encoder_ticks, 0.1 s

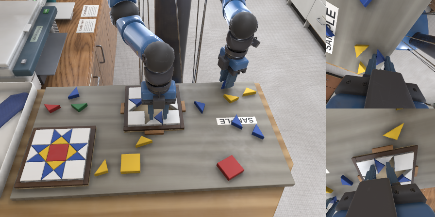R joints -22 13 96 0 -108 18, 479 -58 58, 0 0 -100, 5 -100 0, 31. L joints -8 -17 125 0 -109 -60, 322 183 49, 0 0 -100, -93 -38 0, 26. Torso joints 759. Base. Camera 957 -54 669, -63 2 -77, 0 100 2
1801,2192,3135,2045,819,2258,31,1960,1860,3475,2048,808,1364,26,759,0,0,2048

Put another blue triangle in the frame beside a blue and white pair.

1818,2206,3133,2045,806,2259,31,1933,1884,3492,2048,766,1379,23,759,0,0,2048
